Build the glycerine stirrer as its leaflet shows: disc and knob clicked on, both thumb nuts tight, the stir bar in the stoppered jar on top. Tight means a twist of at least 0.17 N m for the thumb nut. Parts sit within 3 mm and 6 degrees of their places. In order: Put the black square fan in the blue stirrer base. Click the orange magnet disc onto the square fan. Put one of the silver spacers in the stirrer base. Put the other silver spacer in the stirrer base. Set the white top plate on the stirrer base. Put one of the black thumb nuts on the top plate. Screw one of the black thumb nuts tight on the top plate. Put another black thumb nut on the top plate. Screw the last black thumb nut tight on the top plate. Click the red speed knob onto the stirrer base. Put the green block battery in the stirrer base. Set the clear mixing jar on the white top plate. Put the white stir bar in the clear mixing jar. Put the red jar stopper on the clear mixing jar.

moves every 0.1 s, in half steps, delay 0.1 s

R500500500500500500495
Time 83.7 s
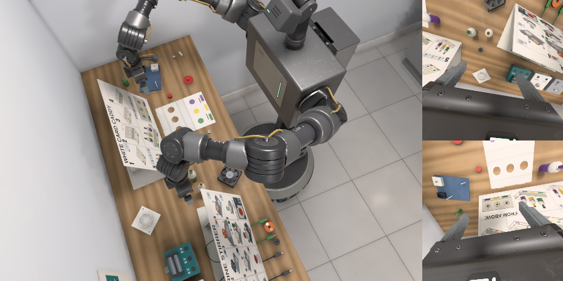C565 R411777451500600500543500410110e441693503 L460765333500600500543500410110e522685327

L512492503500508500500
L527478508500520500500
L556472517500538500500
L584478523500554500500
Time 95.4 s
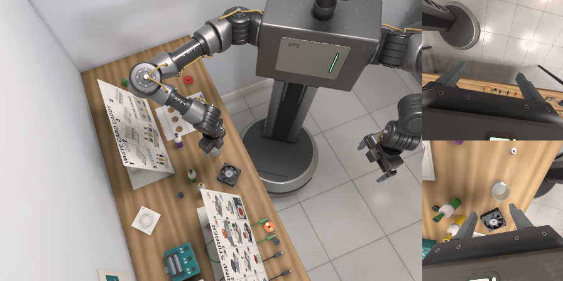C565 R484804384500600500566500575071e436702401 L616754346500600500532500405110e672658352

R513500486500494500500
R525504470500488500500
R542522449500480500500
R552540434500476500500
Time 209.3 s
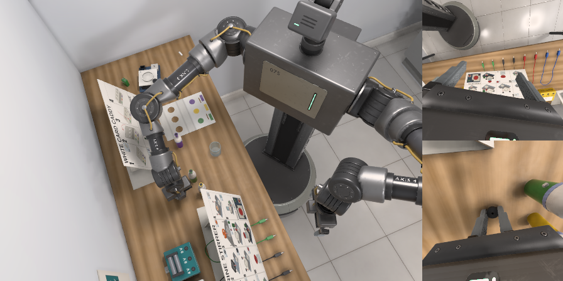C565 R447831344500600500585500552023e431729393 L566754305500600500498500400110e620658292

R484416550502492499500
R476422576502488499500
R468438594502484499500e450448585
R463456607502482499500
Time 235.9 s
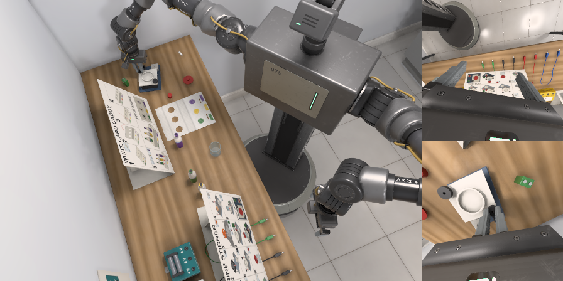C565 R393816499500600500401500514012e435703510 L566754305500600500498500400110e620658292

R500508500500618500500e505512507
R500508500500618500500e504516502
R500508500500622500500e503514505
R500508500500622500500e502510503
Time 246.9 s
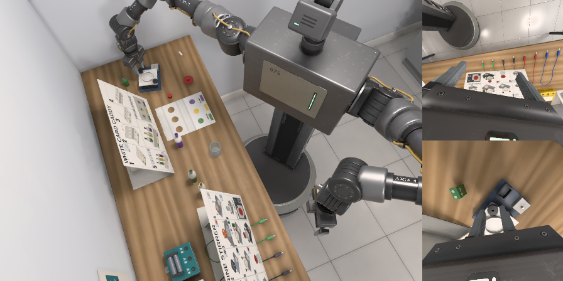C565 R393816499500600500535500594030e437706513 L566754305500600500498500400110e620658292

R500506500498434501500
R500510500498474501500
R501512502500496500500
R500512500
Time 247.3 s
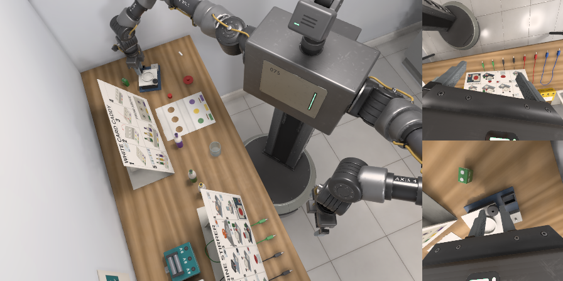C565 R393817499500600500506500600030e437706512 L566754305500600500498500400110e620658292

hold
hold
hold
R500500500500500500482
hold
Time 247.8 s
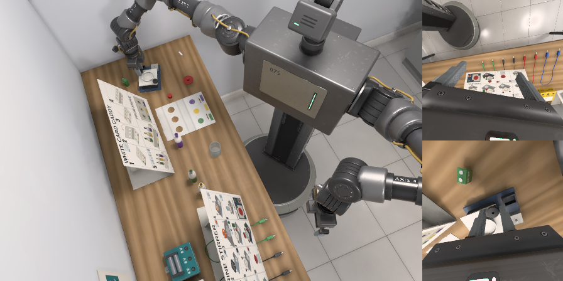C565 R393818499500600500506500600030e436706512 L566754305500600500498500400110e620658292

R500500500
hold
R502500499500508500500
R502500499500546500500
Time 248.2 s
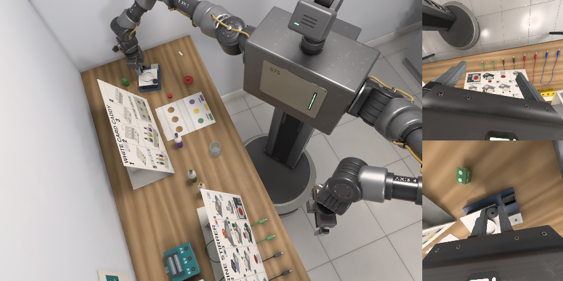C565 R393818499500600500506500600024e436706512 L566754305500600500498500400110e620658292

R502500499500582500500
R502500499500568500500
hold
hold
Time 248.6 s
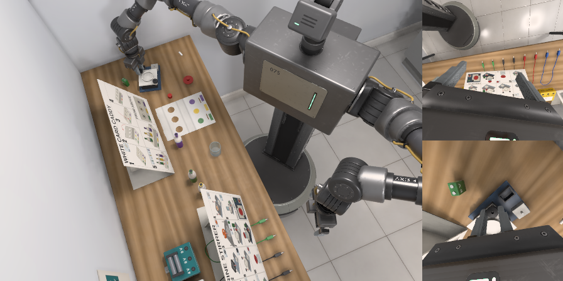C565 R393818499500600500545500589024e437707512 L566754305500600500498500400110e620658292

hold
R499500498500524500500e501506502
R499500498500544500500
R500500500500536500500
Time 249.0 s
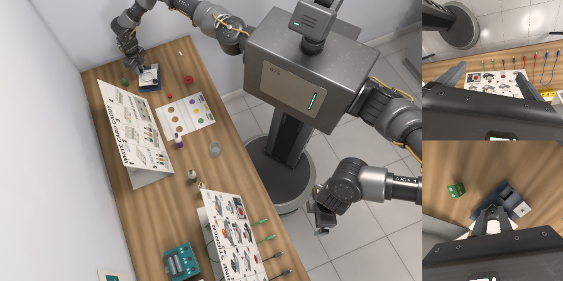C565 R393818499500600500550500586023e437707512 L566754305500600500498500400110e620658292

R500500500500516500500
R500500500500504500500
hold
hold
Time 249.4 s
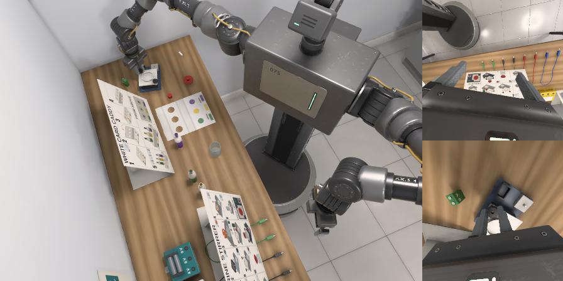C565 R393818499500600500563500577022e437707512 L566754305500600500498500400110e620658292

R499500498500522500500
R499500498500540500500
R499500498500534500500
hold
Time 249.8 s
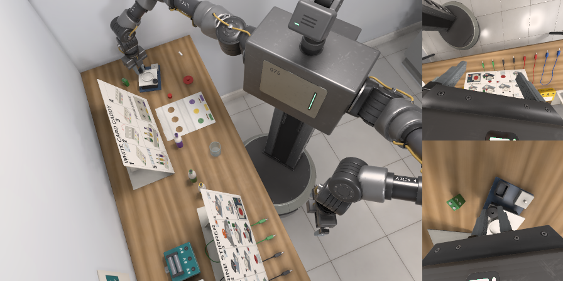C565 R393818499500600500575500566022e437708512 L566754305500600500498500400110e620658292

hold
hold
R500500500500522500500
R500500500500540500500e505510504
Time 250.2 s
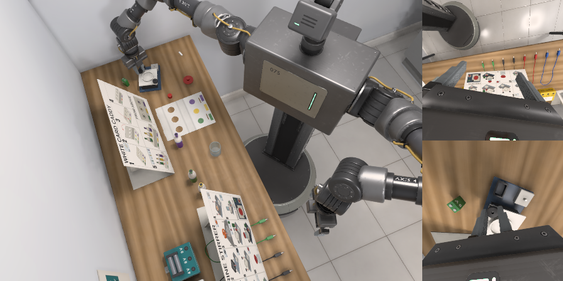C565 R393818499500600500580500560022e437708512 L566754305500600500498500400110e620659292

R500500500500534500500
hold
hold
hold
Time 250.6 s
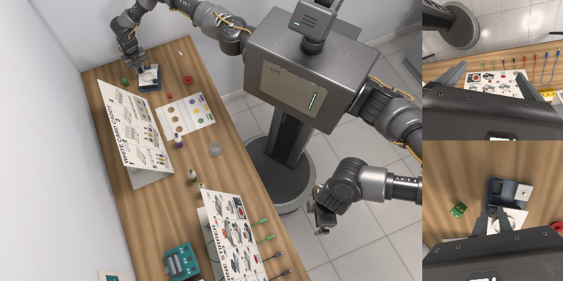C565 R393818499500600500587500549022e438709513 L566754305500600500498500400110e620658292

R499500498500526500500
R499500498500546500500
R499500498500538500500
hold
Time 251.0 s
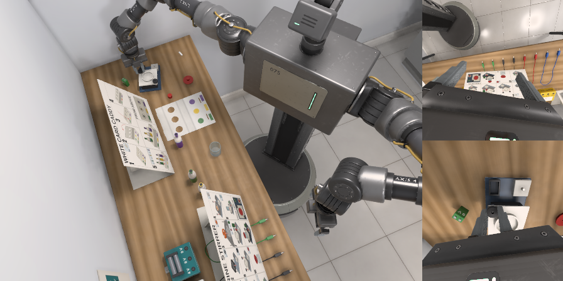C565 R393818499500600500595499532022e438709513 L566754305500600500498500400110e620658292

hold
hold
R500500500498502501510
R500500500498502501508
hold
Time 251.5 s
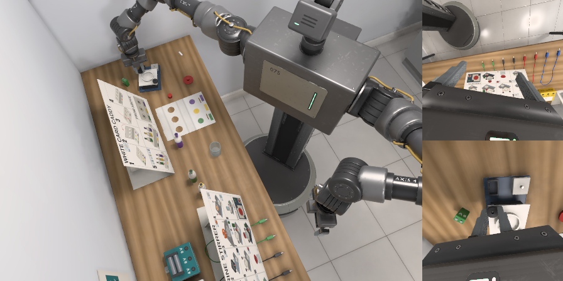C565 R393818499500600499596500529031e438709513 L566754305500600500498500400110e620658292

hold
hold
hold
R500498500500476500500
R500498500500432500500
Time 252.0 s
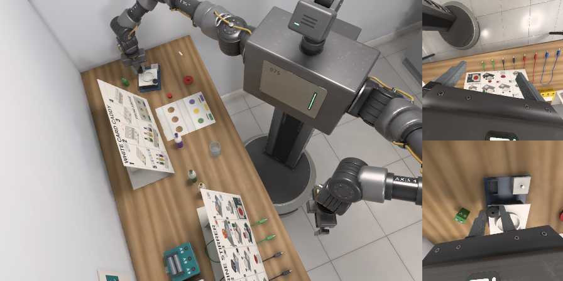C565 R393818499500600499594500533030e438709513 L566754305500600500498500400110e620658292

R502500499500398500500
R502500499500386500500e497494495
R500500500500386500500
R500500500500384500500
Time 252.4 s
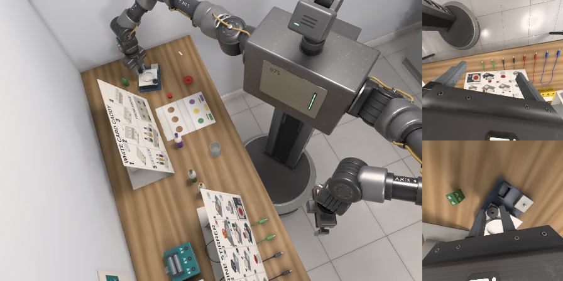C565 R393818499500600500555500584030e437708512 L566754305500600500498500400110e620658292

R500500500500408500500
R499500498500452500500
hold
hold
